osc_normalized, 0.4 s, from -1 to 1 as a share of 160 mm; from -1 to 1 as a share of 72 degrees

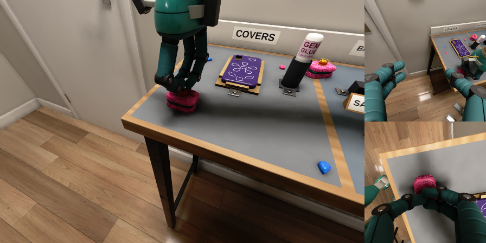R 428 -33 40, 0 0 -100, 80 -60 0, 0, tips 0 -6 128, 12 3 129, -12 3 130. L 519 194 249, 53 -56 -64, -73 -68 1, 75, tips 0 46 146, 12 -45 147, -12 -45 147. Base. Head -6 45. Camera 190 -8 192, 71 -7 -70, -10 -99 0

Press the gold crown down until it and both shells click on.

[0.002, 0.000, 0.025, 0.000, 0.000, 0.000, 0.66, 0.000, -0.096, 0.017, 0.000, 0.103, 0.007, 0.000, 0.110, 0.013, 0.000, 0.000, 0.000, 0.000, 0.000, 0.000, -0.19, 0.000, 0.000, 0.000, 0.000, 0.000, 0.000, 0.000, 0.000, 0.000, 0.000, 0.000, 0.000, 0.000, 0.000]
